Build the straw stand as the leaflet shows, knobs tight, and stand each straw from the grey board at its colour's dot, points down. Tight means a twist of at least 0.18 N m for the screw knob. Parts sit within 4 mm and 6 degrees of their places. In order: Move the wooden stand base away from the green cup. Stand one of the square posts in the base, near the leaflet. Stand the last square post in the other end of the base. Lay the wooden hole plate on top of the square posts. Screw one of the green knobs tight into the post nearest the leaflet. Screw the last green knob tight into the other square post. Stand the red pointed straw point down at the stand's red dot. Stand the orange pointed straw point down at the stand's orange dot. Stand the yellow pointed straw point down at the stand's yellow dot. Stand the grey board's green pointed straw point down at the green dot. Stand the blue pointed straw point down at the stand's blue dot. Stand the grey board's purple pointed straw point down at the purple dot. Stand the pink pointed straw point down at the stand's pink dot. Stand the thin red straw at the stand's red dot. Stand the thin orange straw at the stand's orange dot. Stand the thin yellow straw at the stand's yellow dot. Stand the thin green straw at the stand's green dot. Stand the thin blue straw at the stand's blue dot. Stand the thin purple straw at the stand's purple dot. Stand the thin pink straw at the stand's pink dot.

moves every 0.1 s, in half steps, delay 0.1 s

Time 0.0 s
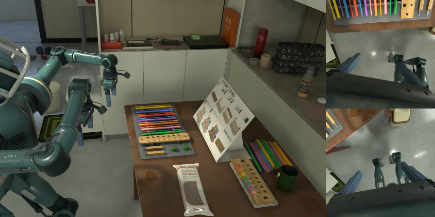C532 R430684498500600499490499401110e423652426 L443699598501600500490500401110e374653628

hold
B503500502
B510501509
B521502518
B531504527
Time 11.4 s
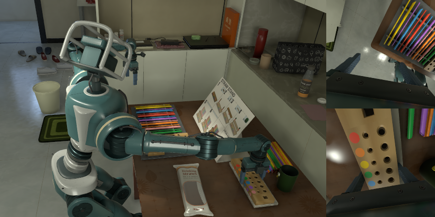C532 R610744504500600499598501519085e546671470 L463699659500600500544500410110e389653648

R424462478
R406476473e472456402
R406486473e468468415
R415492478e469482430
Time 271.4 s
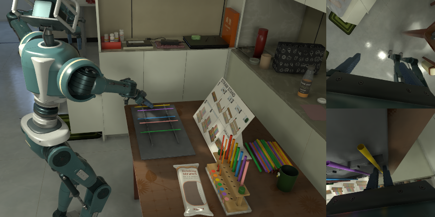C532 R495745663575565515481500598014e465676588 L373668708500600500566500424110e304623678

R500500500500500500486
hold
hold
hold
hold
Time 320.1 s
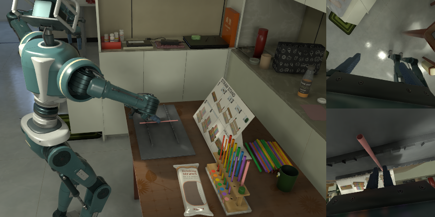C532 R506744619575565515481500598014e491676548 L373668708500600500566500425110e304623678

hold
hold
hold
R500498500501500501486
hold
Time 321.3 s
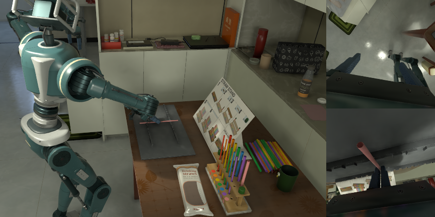C532 R506745619574565515481499598005e491677547 L373668708500600500566500424110e304623678

R501462496503504500500
R509444481511514502500
R516436464526526504500
R526422443543544509500
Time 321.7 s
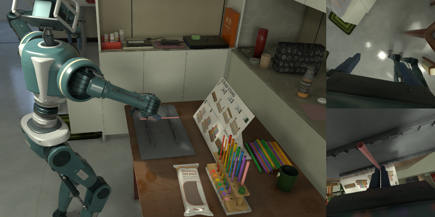C532 R507736616575565514488492599005e493674545 L373668708500600500566500424110e304623678

R534416423554558511500
R537416413559562509500e511470403
R540416407561564509500
R541426403559562509500
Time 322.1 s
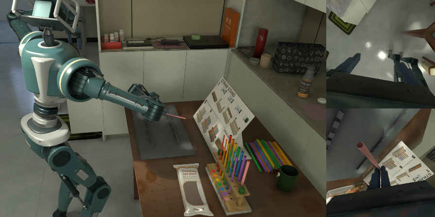C532 R514718599574566510530454583005e497668526 L373668708500600500566500424110e304623678

R545438395556558509500
R548454392550552510500
R549466388547550510500
R550474384544546507500
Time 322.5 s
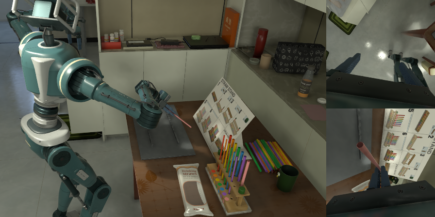C532 R525705576572570506562432539005e493660501 L373668708500600500566500424110e304623678

R550480384542542507500
R550482384542542507500
R551484382540542506500
R551484382539542508500
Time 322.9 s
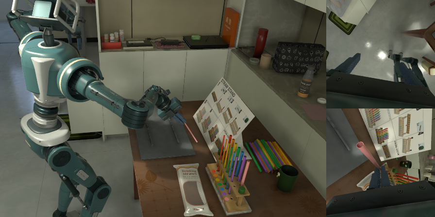C532 R538700547569572506572432487005e477641475 L373668708500600500566500425110e304623678

R548484382540542509500
R547484384542540507500e438452461
R550484384540540506500e446468468
R550482384539542508500
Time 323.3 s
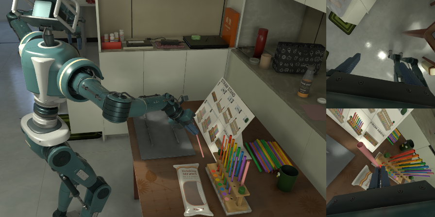C532 R547697525566575507567445451005e467631467 L373668708500600500566500424110e304623678

R550484384539542508500
R550484384540540506500
R550484384540540506500
R549484385540542509500e497510497
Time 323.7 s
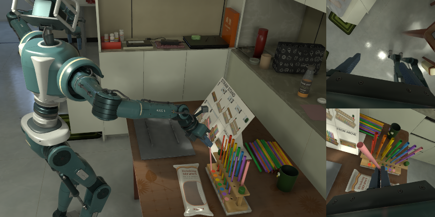C532 R559694499564576509549469418005e459627463 L373668708500600500566500425110e304622679

R550484389539540508500e506526500
R557492409533534505500
R563500435526528504500
R563508465516518503500
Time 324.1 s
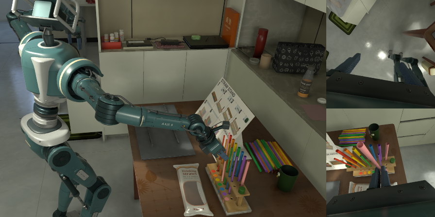C532 R573691476563577513523497403005e464633465 L373668708500600500566500424110e304623678

R556514491507508501500
R540512503
R524508506
R511504502
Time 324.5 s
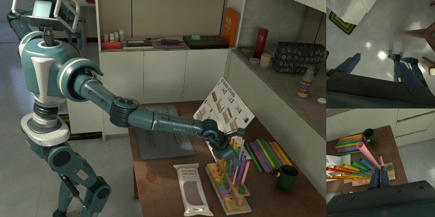C532 R582693475563577513519501402005e472638470 L373668708500600500566500424110e304623678

R504502501
hold
hold
hold
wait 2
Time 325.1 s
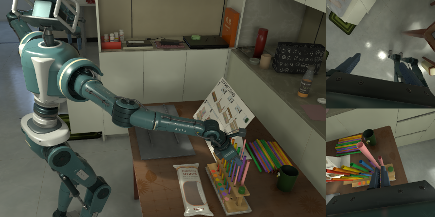C532 R583694475563577513519501402005e474639471 L373668708500600500566500424110e304623678

R500502500
R497506500
R497508500
R499508499
R503508500
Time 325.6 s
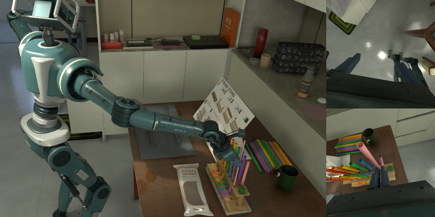C532 R582695475563577513519501402005e473639471 L373668708500600500566500424110e304623678

R504508501
R504508501
R503508500
R503506500
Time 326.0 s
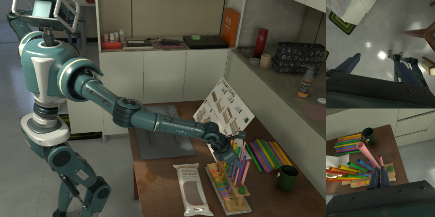C532 R583697475563577513519501402005e474639472 L373668708500600500566500424110e304623678

hold
hold
R500500500
hold
R500512500
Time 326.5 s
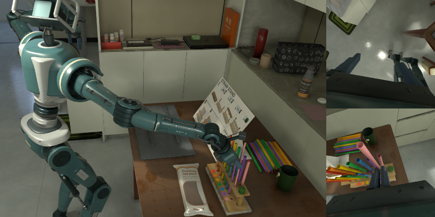C532 R583697475563577513519501402005e475640472 L373668708500600500566500424110e304623678

R500532500
R500550500
R499562501
R497562500
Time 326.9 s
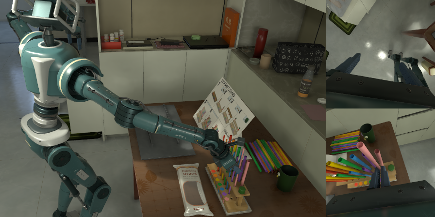C532 R583707475563577513519501402005e477642474 L373668708500600500566500424110e304623678

R497560500
R500550500
R500536500
R499520499
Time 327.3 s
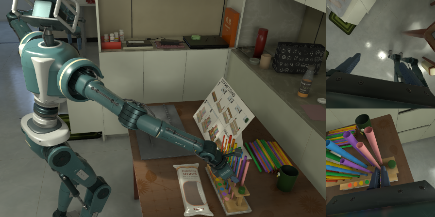C532 R583718475563577513519500402005e479644476 L373668708500600500566500424110e304623678

R499508499
R500502500
hold
hold
R500500500500500500514
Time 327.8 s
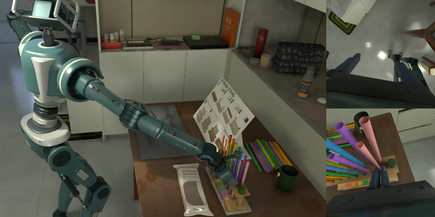C532 R583719475563577513519501402005e480646477 L373668708500600500566500425110e304623678

R500500500500500500509
hold
hold
hold
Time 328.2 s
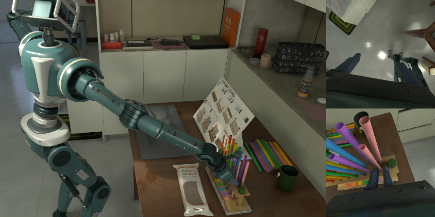C532 R583719475563577513519501402014e480646477 L373668708500600500566500424110e304623678

hold
hold
hold
hold
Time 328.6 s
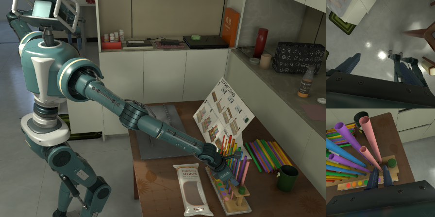C532 R583719475563577513519501402014e480646477 L373668708500600500566500424110e304623678

hold
hold
hold
R479492497
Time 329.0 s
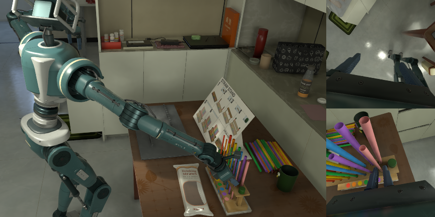C532 R583719475563577513519501402014e480646477 L373668708500600500566500424110e304623678

R457482494
R438462498
R428442508
R424424516
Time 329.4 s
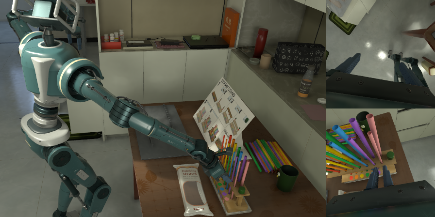C532 R573714475563577512519500402014e473638470 L373668708500600500566500424110e304623678

R423414520
R425416521
R430422521
R442434518
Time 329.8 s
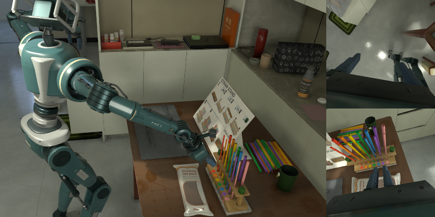C532 R554694479563576512519500402014e453616463 L373668708500600500566500425110e304623678

R455450514
R469466510
R482478505
R490490502
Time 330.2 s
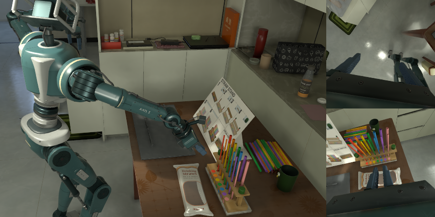C532 R547686481563577512519500402014e446610463 L373668708500600500566500425110e304623678

R497498500
hold
hold
hold
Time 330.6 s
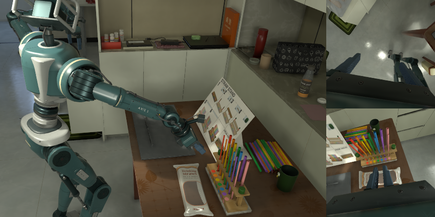C532 R546685481563577513519501402014e444609463 L373668708500600500566500424110e304623678

hold
hold
hold
hold
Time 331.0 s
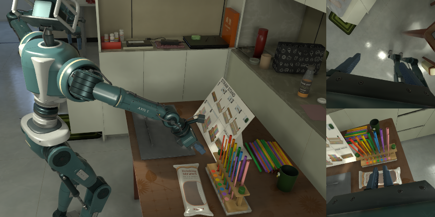C532 R546685481563577513519501402014e444609463 L373668708500600500566500424110e304623678

hold
hold
hold
hold
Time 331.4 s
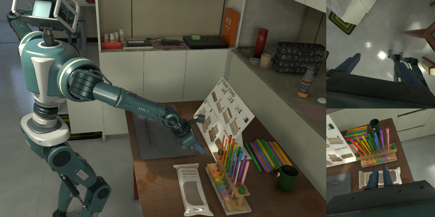C532 R546685481563577513519501402014e444609463 L373668708500600500566500424110e304623678

done
